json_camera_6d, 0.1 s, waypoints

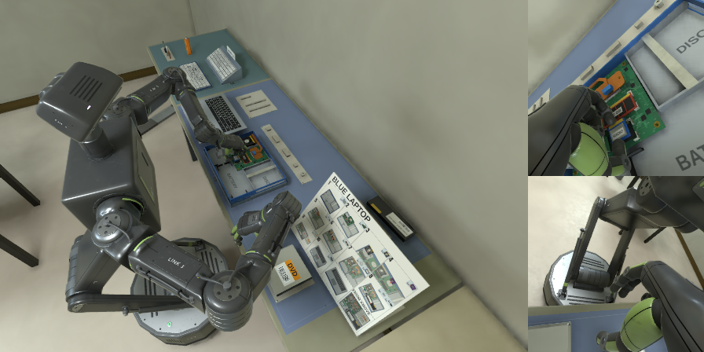R -42 209 919, 2 64 77, -99 -7 8, 56, tips 15 11 124, 24 82 126, 6 83 125, -10 40 66, -22 39 60. L -120 -76 1230, -2 59 81, -89 36 -29, 11, tips 17 -28 106, 18 -65 108, 6 -44 66, -10 -41 60, -21 -41 54. Base. Camera 1737, -2 -64 -77
{"right": {"position": [-0.042, 0.209, 0.919], "rotation": [-0.105, 0.766, -0.635, -0.994, -0.070, 0.080], "gripper": 0.056, "thumb": [0.015, 0.011, 0.124], "index": [0.024, 0.082, 0.126], "middle": [0.006, 0.083, 0.125], "ring": [-0.010, 0.040, 0.066], "little": [-0.022, 0.039, 0.060]}, "left": {"position": [-0.120, -0.076, 1.230], "rotation": [0.463, 0.722, -0.514, -0.886, 0.364, -0.287], "gripper": 0.011, "thumb": [0.017, -0.028, 0.106], "index": [0.018, -0.065, 0.108], "middle": [0.006, -0.044, 0.066], "ring": [-0.010, -0.041, 0.060], "little": [-0.021, -0.041, 0.054]}, "base": [0.000, 0.000, 0.000]}

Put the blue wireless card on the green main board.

{"right": {"position": [-0.041, 0.209, 0.919], "rotation": [-0.106, 0.762, -0.639, -0.994, -0.072, 0.079], "gripper": 0.056, "thumb": [0.015, 0.010, 0.124], "index": [0.024, 0.083, 0.126], "middle": [0.006, 0.083, 0.126], "ring": [-0.010, 0.040, 0.065], "little": [-0.022, 0.039, 0.060]}, "left": {"position": [-0.119, -0.071, 1.236], "rotation": [0.464, 0.722, -0.514, -0.886, 0.364, -0.288], "gripper": 0.009, "thumb": [0.017, -0.029, 0.105], "index": [0.018, -0.062, 0.106], "middle": [0.006, -0.044, 0.067], "ring": [-0.010, -0.041, 0.060], "little": [-0.021, -0.040, 0.054]}, "base": [0.000, 0.000, -0.001]}
